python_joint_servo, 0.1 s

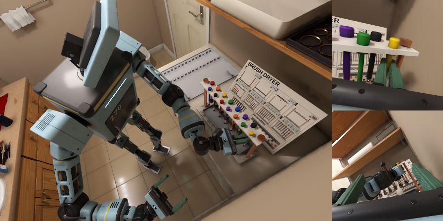R joints 29 50 -28 95 7 46 -111, 506 -249 222, 51 73 45, 86 -41 -31, 99. L joints 75 -11 -59 45 -47 -78 -90, 723 66 214, 85 52 0, 52 -85 0, 7. Torso joints 475. Base. Camera 632 -273 906, -38 42 -82, 89 41 -20
right.servo_j([0.514, 0.864, -0.494, 1.665, 0.119, 0.798, -1.936])
right.gripper.move(0.099)
left.servo_j([1.312, -0.185, -1.032, 0.778, -0.827, -1.354, -1.568])
left.gripper.move(0.007)
torso.move(0.475)
base.move(0.000, 0.000, 0.000)

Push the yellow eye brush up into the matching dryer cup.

right.servo_j([0.513, 0.865, -0.493, 1.666, 0.120, 0.798, -1.937])
left.servo_j([1.309, -0.186, -1.033, 0.782, -0.828, -1.358, -1.568])
left.gripper.move(0.021)
